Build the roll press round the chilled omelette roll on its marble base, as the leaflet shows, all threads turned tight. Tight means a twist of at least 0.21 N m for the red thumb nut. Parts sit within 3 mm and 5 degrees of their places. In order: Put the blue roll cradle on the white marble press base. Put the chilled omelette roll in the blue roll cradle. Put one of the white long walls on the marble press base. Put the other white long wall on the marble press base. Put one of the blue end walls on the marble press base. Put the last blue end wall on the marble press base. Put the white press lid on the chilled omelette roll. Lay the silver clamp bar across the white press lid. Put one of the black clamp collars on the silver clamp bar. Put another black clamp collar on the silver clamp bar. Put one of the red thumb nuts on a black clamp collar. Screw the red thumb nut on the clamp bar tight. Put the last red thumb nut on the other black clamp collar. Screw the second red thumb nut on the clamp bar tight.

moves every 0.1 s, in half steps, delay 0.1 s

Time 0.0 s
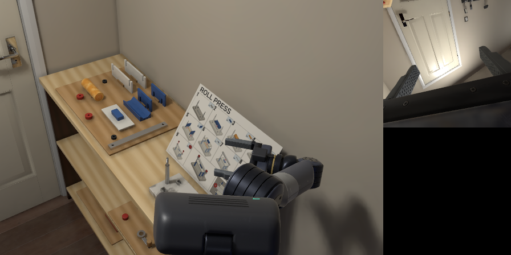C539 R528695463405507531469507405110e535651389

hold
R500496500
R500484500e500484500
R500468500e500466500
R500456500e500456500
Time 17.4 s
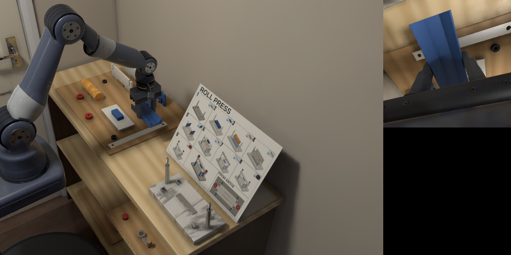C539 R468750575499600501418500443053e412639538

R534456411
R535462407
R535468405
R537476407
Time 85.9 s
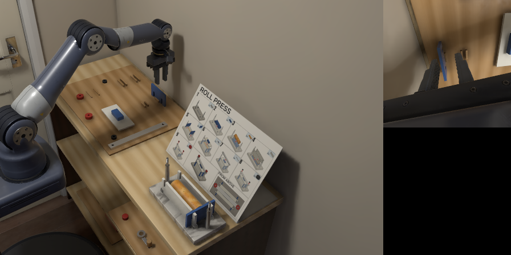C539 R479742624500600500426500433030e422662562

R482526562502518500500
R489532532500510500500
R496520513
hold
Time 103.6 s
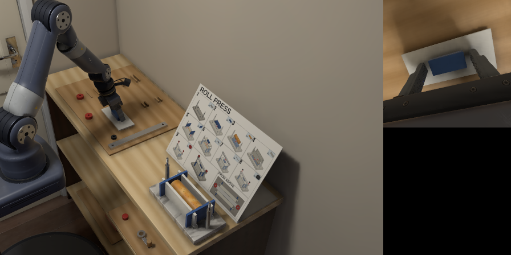C539 R436771601521597515556500417074e399642555

R500498498500500500460
R500498498500500500460
R500498498500500500490
R500498498500500500490
R500498498500500500490
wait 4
R506480487
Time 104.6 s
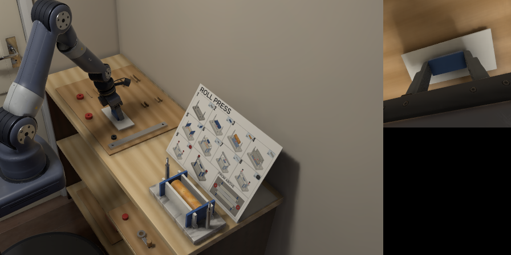C539 R436771601521597515556500417059e399642555

R514462475
R527450455
R536448437
R544444426
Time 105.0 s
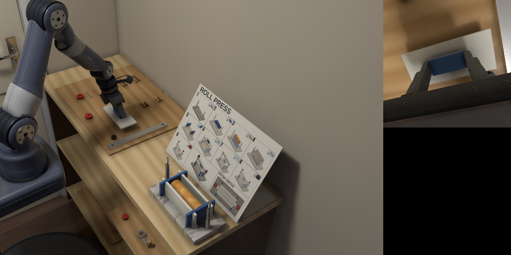C539 R440763594521597515556501417059e398638549

R548442423
R547442421
R545442421
R547442421
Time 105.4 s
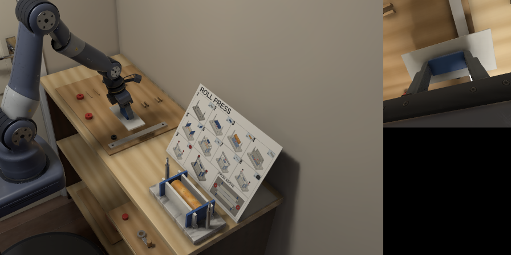C539 R450751578521597515556501417059e397631534

R546444423
R547442421
R546444423
R549446421
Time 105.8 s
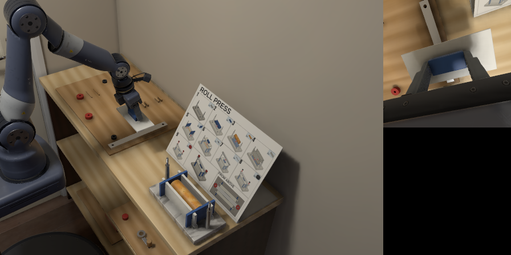C539 R460739561521597515557501418059e392627522

R551450418
R551460418
R551466416
R554474412
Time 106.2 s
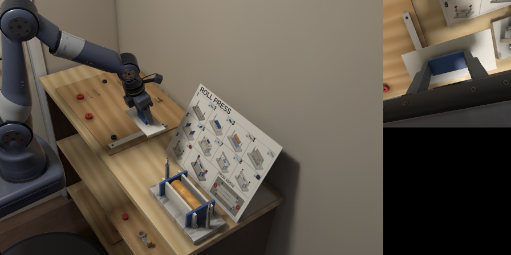C539 R471729544521597516557501418059e391626515

R556482409
R554492412
R554498412
R556500411498498498500
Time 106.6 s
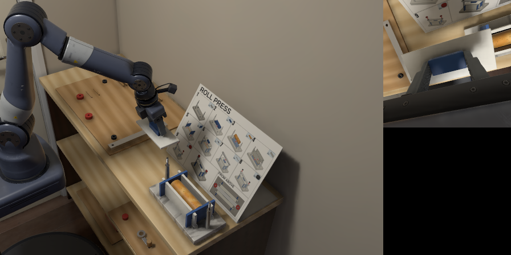C539 R483726524521597516557501418059e396627511

R556502411
R556502409
R554502410
R554502410
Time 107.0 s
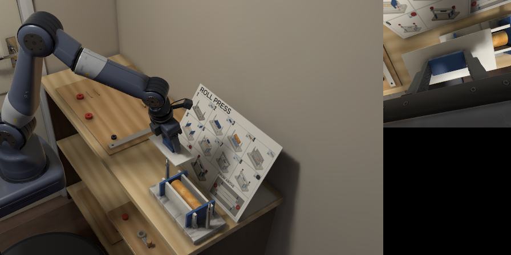C539 R496726504521597515558500418059e406631505

R552510414
R546534425
R535560443
R517576471
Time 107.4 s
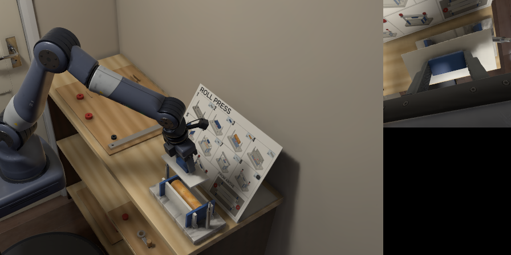C539 R506732487521597515558500418059e418638497

R504582489
R498566500
R498544502500500500500
R498522502
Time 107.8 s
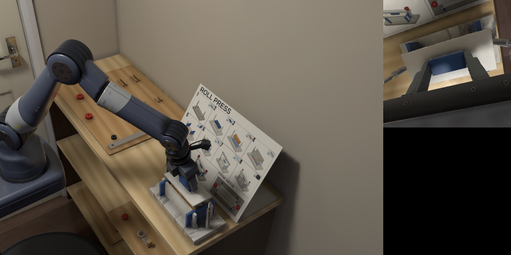C539 R508748484521597515557500418059e426644494

hold
hold
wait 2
R496498501
R496498503
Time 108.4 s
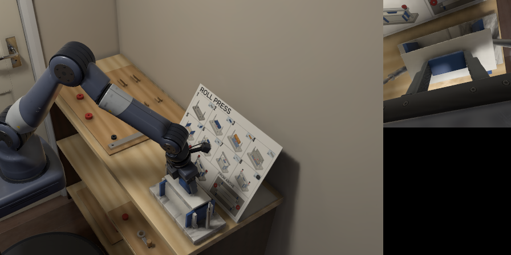C539 R508750484521597515557500418059e427646494

R496496503
hold
R498498500
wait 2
R498502500
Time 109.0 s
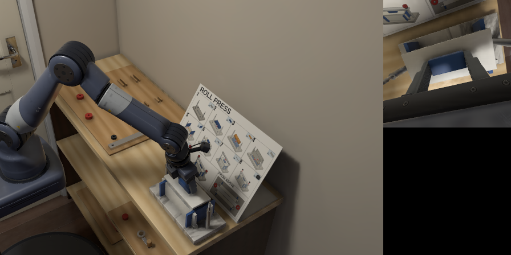C539 R508750485521597515557500418059e427645494

R498506500
R498508500502500500500
R498506500
R498504500
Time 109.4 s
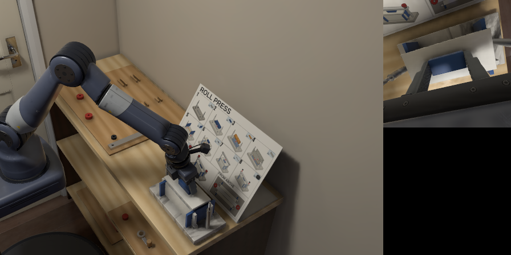C539 R508751485521597516557501418059e428646493

R498502500
R498504500
R498504500
R498504500
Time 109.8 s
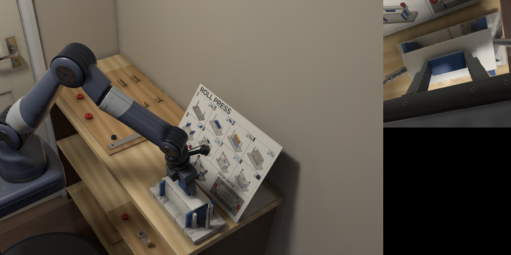C539 R508752485521596516557501418059e428646493

R498504500
R498504500
R498502500
R498502500
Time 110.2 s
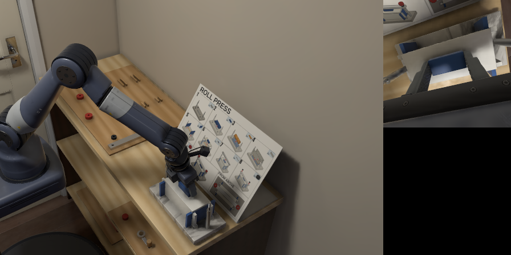C539 R508753485521596516557501418059e429647493

hold
hold
R498500500
R498500500500500500513
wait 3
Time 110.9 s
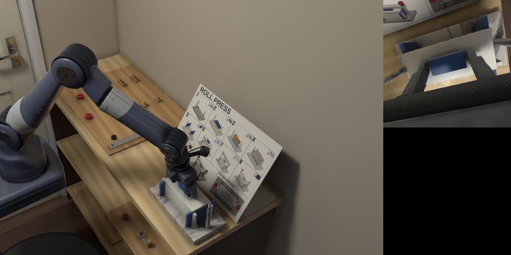C539 R508754485521597515557500418072e429647493

R498496500
R498476500
R498456500
R495442509
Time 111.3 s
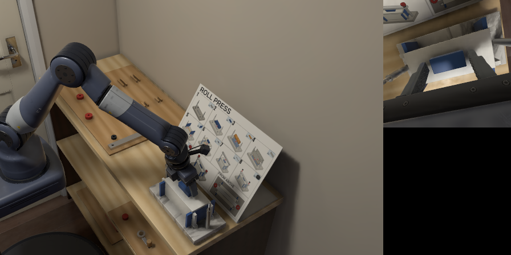C539 R508750485521597515557501418072e428646493

R490440522
R477450546
R467462568
R462472586
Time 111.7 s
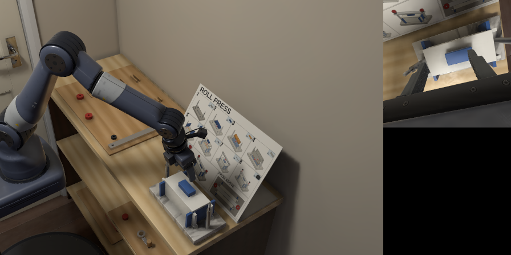C539 R504739492521596515557500418072e421640497

R459482592
R457494594
R457504594502498500500
R459514590
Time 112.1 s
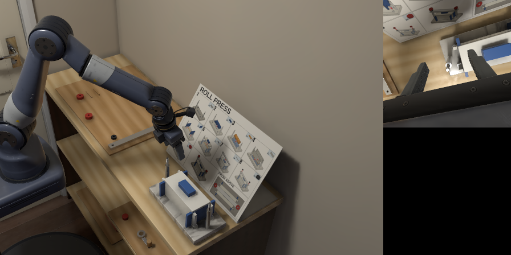C539 R495736512521596515557500418072e413634506

R459520592500500500476
R459524592
R459524592
R459526592502498500500
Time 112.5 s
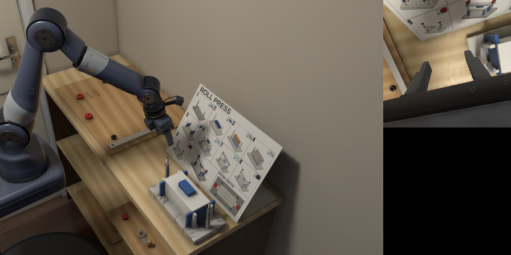C539 R487741532521597515558500418057e408632513

R457526593
R459526592
R459526592
R459526592
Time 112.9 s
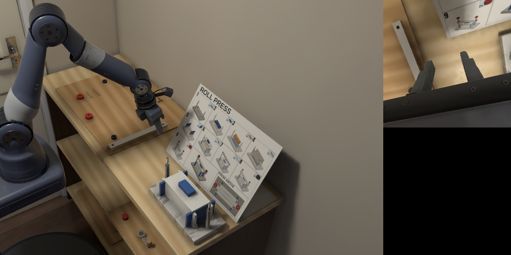C539 R478747553522596515558500419048e407632521

R459524590
R460524588
R463524581
R473530557500498502500
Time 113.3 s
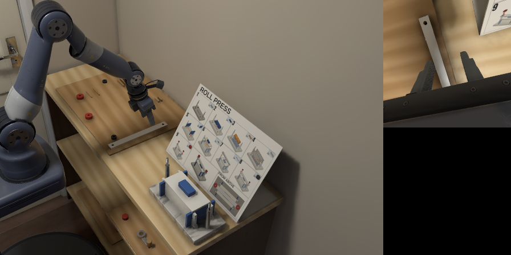C539 R469752572522596515558500419048e407634531

R485534533
R494522511
R498506502
hold
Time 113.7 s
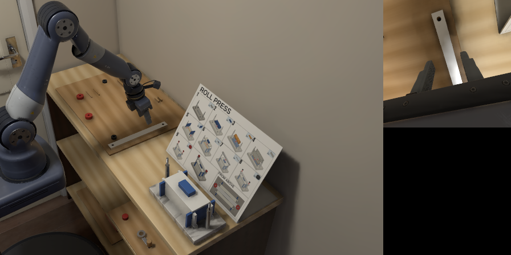C539 R466758579521597515559500419048e409637537

hold
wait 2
R499498496
hold
hold
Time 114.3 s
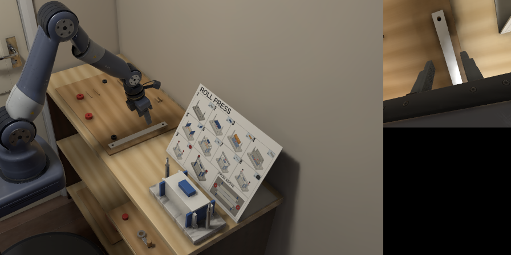C539 R466758579521597516559501419048e409637537

hold
R490512491
R481524483
R474532478
R470534477
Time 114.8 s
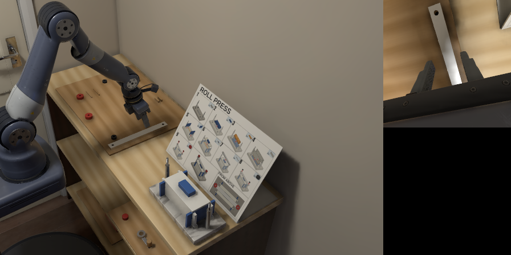C539 R464762576521597516559501419048e409637537

R475538482
R484538489
R493538495
R502532500
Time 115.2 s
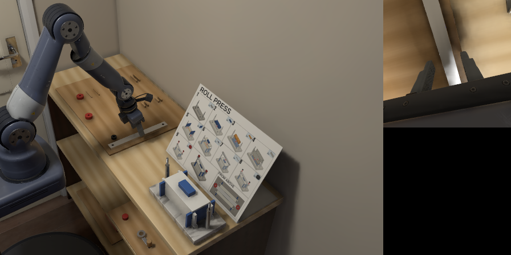C539 R459770573521597516559501419048e412639539

R504526501
R504516501
hold
R500500500
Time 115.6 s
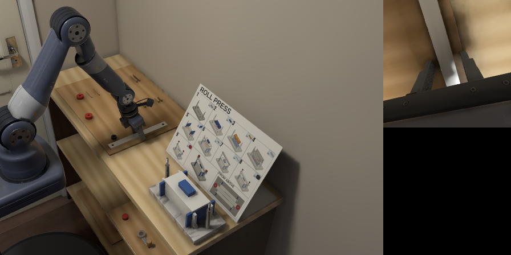C539 R460775574521597515559500419048e416643542

R500498500500500500460
R500500498500500500460
R498500498500500500460
R498500498500500500462
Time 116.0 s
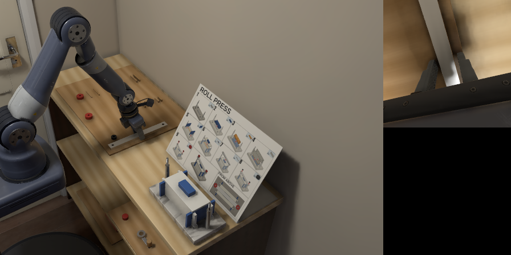C539 R460775574521597515559500419033e416643542

hold
R500498498
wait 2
R500474498502502500500
R499450496502504500500
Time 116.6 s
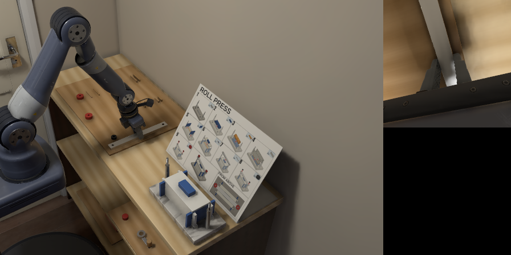C539 R460775574521597515559500419025e416643542

R500436486500510500500
R500430474500516500500
R498430454500524500500
R498432438500532500500
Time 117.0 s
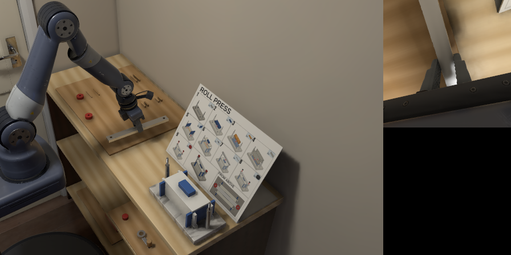C539 R460763571522597514553501415025e408636535

R498430431500536500500
R498432431498536500500
R504436428498536500500
R510442427500538500500
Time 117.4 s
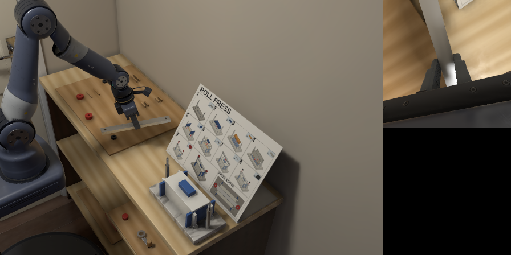C539 R460748557524597509530501405025e396628524

R518452426500538500500
R526460427500536500500
R536470425498536500500
R542478426498538500500
